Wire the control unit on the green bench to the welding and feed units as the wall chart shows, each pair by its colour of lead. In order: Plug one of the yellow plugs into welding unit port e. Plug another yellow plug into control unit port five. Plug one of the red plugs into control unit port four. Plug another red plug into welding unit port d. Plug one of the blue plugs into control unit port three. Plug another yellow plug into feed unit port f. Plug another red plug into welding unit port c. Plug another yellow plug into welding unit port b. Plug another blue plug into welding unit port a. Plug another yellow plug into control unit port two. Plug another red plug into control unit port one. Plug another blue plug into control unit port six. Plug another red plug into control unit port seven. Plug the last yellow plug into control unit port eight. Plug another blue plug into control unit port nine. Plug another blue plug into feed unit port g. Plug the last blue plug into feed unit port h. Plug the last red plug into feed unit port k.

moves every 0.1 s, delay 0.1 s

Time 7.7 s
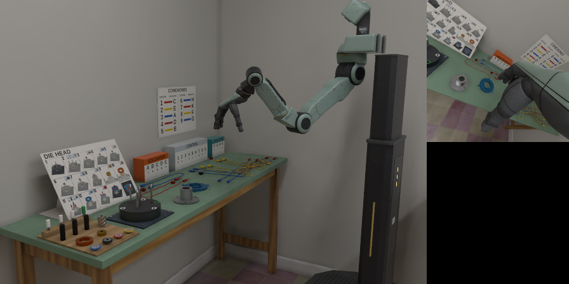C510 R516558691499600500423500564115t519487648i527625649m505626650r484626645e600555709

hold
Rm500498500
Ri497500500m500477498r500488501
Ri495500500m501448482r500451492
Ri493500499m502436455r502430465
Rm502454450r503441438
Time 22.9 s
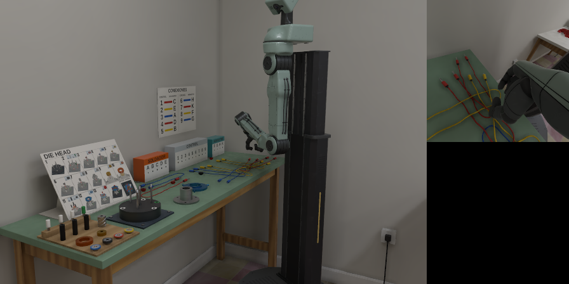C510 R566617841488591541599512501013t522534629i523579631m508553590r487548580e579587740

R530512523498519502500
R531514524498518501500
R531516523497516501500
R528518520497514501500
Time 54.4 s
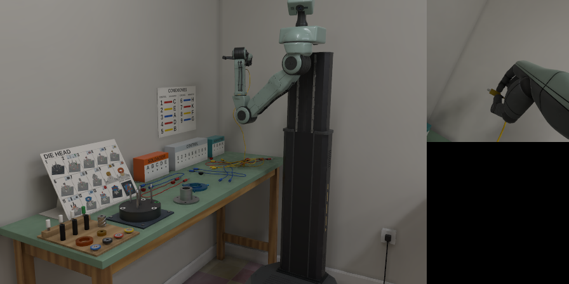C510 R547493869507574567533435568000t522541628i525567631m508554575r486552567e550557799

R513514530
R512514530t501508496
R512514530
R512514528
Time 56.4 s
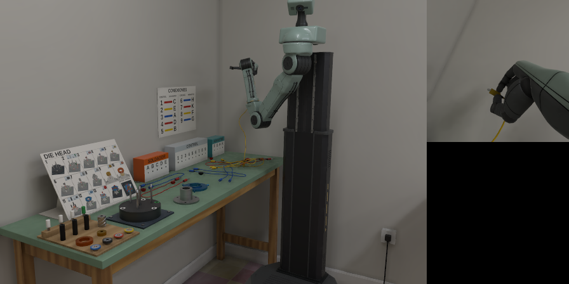C510 R558505895507573568533434568001t523541628i525567631m508554576r487551568e567563805

hold
hold
hold
hold
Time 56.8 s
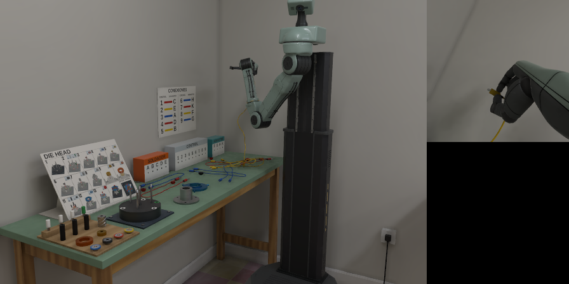C510 R558505895507573568533434568001t523541628i525567631m508554576r487551568e567563805

hold
hold
hold
hold
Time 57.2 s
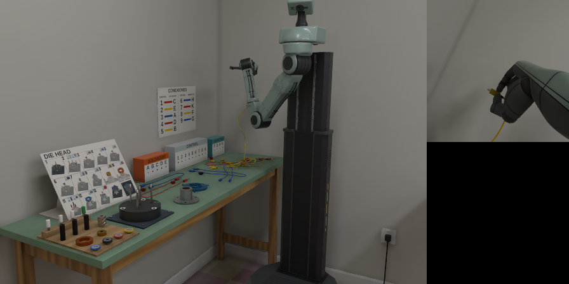C510 R558505895507573568533434568001t523541628i525567631m508554576r487551568e567563805

hold
hold
R500502501
R502511506
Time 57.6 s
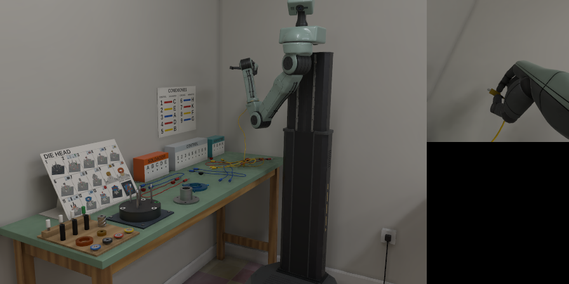C510 R558506895507573568533434568001t523541628i525567631m508554576r487551568e567563805

R503522512
R504530516500502500500
R504533517500505500500
R503534517500507500500
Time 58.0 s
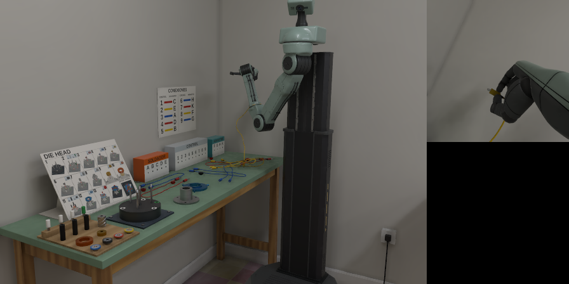C510 R559518902509574567535435567001t523541628i525567631m508554576r487551568e572568801

R502534516500508500500
R500535514500509500500
R499536512500510500500t500504498
R498536509501509499500r500500499
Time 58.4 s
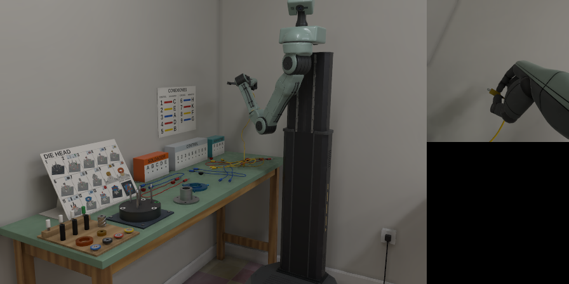C510 R560533908518574565544435561001t523541628i525567631m508554576r487551568e574570797

R497536507501508499500t500506497i501495497
R497534506500506500500i501494496
R497530505t500507497i501493496
R498523504t500508497i501492496
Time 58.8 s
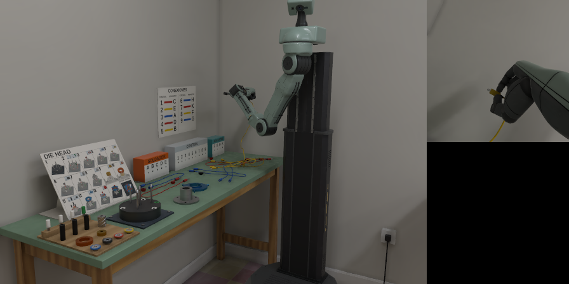C510 R559548911525573564549434557001t522541628i525567630m508554576r487551567e574572794

R499516502t500507497i501493496
R500508501t500504498i501495497m500500499r499501500
Rt500503499i501496498
R500500500m500500501
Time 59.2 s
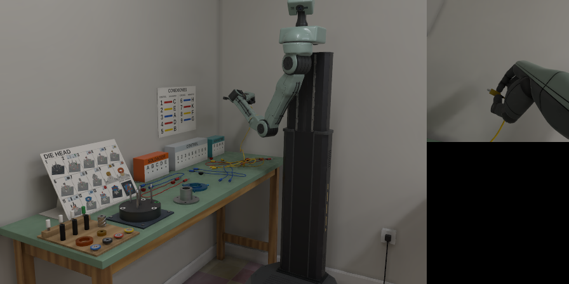C510 R559553912524573564549434557001t522541628i525567631m508554575r486552567e575573793

Rm500500501r500500501
hold
hold
R499509490
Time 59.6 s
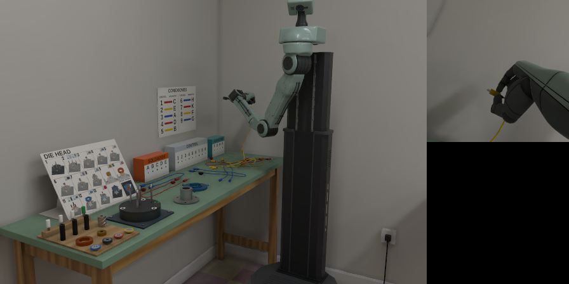C510 R559553912524573564549434557001t522541628i525567631m508554576r486552568e575573793

R499520481
R499527474498500502500t501504498
R499530470496499504500
R499532468494497506500r500500499
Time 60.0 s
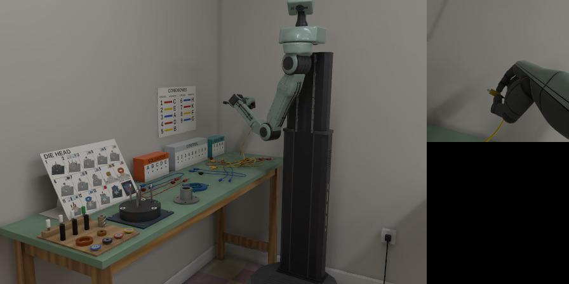C510 R558564901521576562551437559001t522541628i525567631m508554576r486552568e580578783

R500531468493497507500i501495497
R500530467492497507500t501505498m500500499
R500529466491496508500t501506497i501494496
R500528465490496509500t501507497i501493496
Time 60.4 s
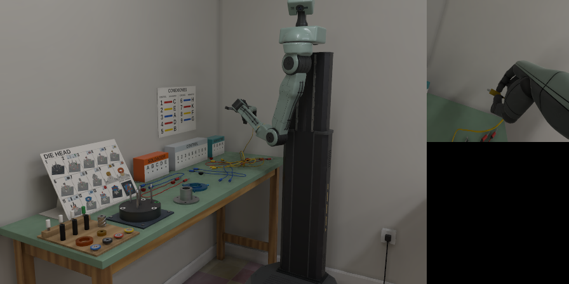C510 R557578886509584554553451569001t522541628i525567630m508554576r486552567e587583771

R500526465490496509500t501508497i501492496
R501524464489496508500t501509496
R501523463489496508500
R500522462489495508500
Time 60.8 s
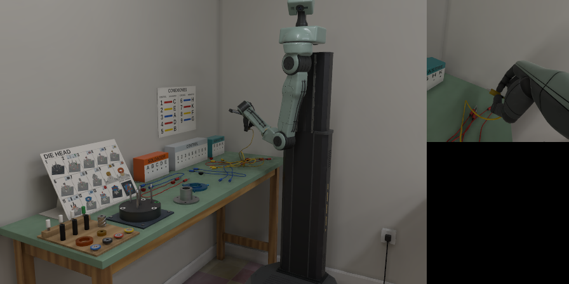C510 R557589869495591540554469578001t522541628i525567631m508554575r486552567e595586761

R500521460489495508500
R501519460490496508500
R501518460490497507500
R501517460491497506500
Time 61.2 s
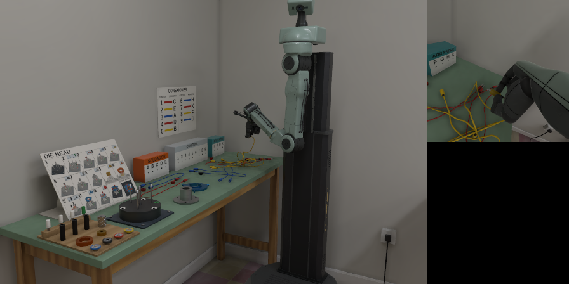C510 R556598851481595526552487585001t522541628i525567631m508554575r486552567e605587749

R500517459491496506500
R500515461493497505500
R500513465495498503500
R500512471
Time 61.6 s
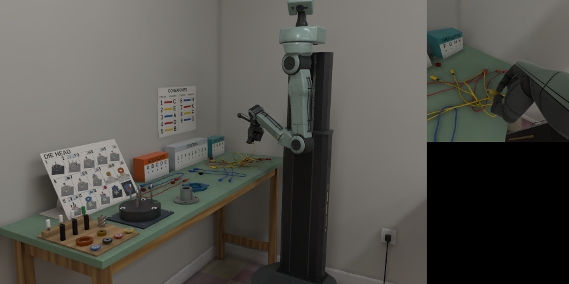C510 R556605833474595515548499588001t522541628i525567631m508554575r486552567e615586739

R500509478
R500505489t501507497i502493496
R500502497t501504498i501495497
Ri501496498
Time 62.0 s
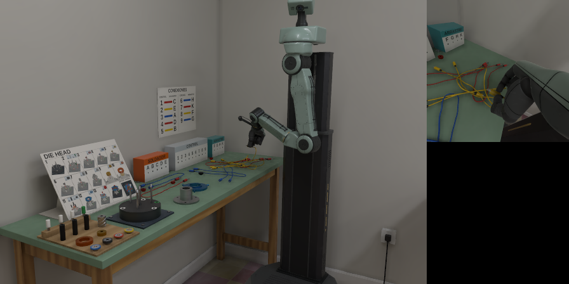C510 R556608827474595515548500588001t522541628i525567631m508554575r486552567e620585736

Rm500500501
Rr500500501
hold
hold
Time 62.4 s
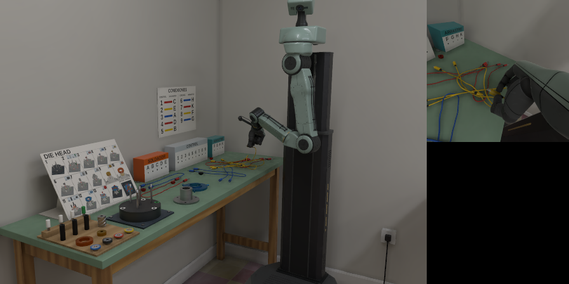C510 R556608827474595514548500588001t522541628i525567631m508554576r486552568e620585736

R494489507
R487479515
R482472521501500500500
R480467524502499500500r500500499
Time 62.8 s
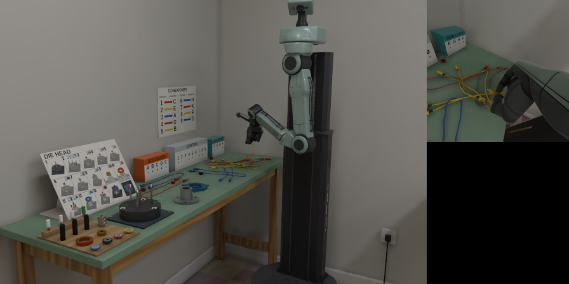C510 R551600833473595515548500588001t522541628i525567631m508554576r486552568e611587744

R479465524503499501500
R479465524503499501500m500500499
R479465523504499501500
R479465522504498501500
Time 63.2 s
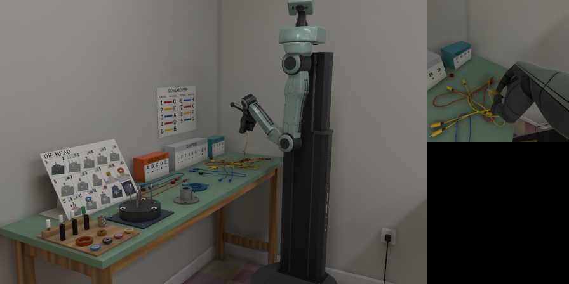C510 R542584843472594519547496588001t522541628i525567631m508554576r486552567e596586758

R478465522504498501500
R478464521505499502500
R478464519505499502500
R478464519505498501500
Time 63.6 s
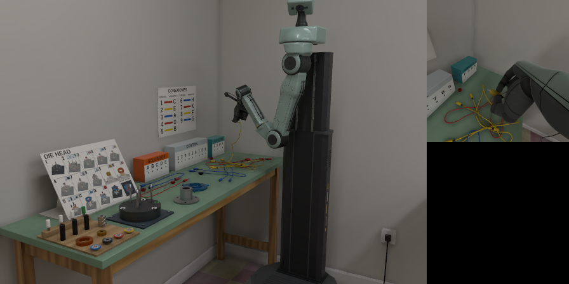C510 R532568853470592525545491589001t522541628i525567631m508554575r486552567e582583770

R478464518505498501500
R477463517505498502500
R477463516506498502500
R477464515506498502500
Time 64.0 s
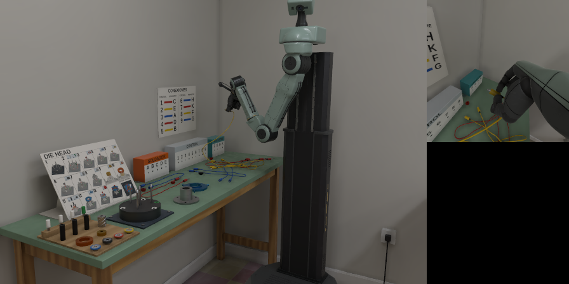C510 R522552861467589531542485589001t522541628i525567631m508554575r486552567e570576781

R477464514505498502500
R478464513505498502500
R478465512505498502500
R478466512505499502500
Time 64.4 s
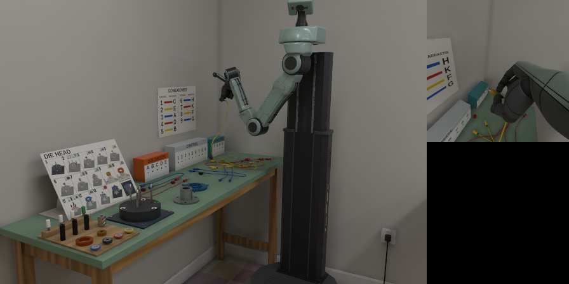C510 R511536867464586536540479589001t522541628i525567631m508554575r486552567e558568789

R478466510505499502500
R478467508505498502500
R478468505504498502500i500495497
R479468501504499501500
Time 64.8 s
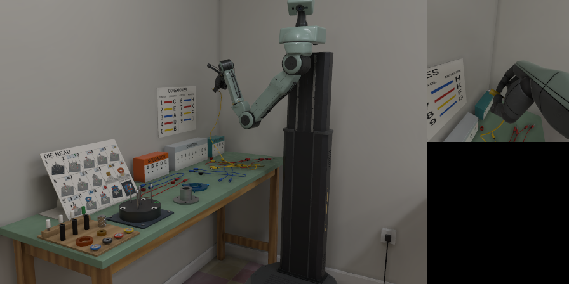C510 R501521871461583541539475589001t522541628i525567631m508554575r486552567e548559794

R479470496504499501500
R480472493504498502500i501496498
R481474489m500500501
R482476486503499501500r500500501
